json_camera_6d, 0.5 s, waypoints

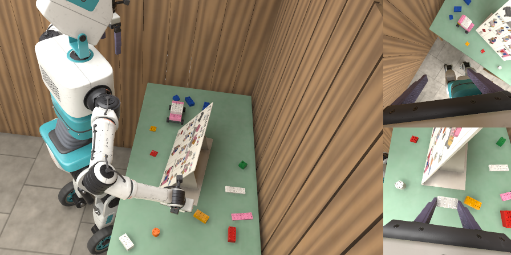R -57 340 1540, 0 33 94, 96 25 -8, 63. L -372 -385 1637, -11 67 73, 61 63 -48, 128. Base. Camera 2182, 11 -67 -74
{"right": {"position": [-0.057, 0.340, 1.540], "rotation": [0.263, -0.911, 0.318, 0.965, 0.249, -0.083], "gripper": 0.063}, "left": {"position": [-0.372, -0.385, 1.637], "rotation": [0.785, -0.396, 0.477, 0.611, 0.627, -0.483], "gripper": 0.128}, "base": [0.000, 0.000, 0.000]}

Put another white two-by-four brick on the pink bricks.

{"right": {"position": [-0.037, 0.206, 1.397], "rotation": [0.234, -0.920, 0.316, 0.972, 0.225, -0.064], "gripper": 0.053}, "left": {"position": [-0.372, -0.385, 1.638], "rotation": [0.784, -0.397, 0.477, 0.611, 0.627, -0.483], "gripper": 0.128}, "base": [0.000, 0.000, 0.000]}
